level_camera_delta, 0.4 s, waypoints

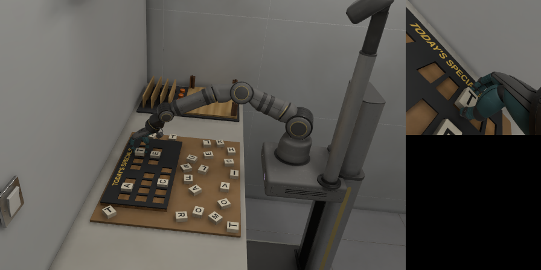R -212 890 1316, 0 100 0, -100 0 7, 34, tips 13 14 105, 18 61 105, 4 61 106. Base. Camera 939, 3 52 86, 100 -6 0

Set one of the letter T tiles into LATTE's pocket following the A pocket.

R500507501500499500485t503526493i499484496m500489496 B500500500
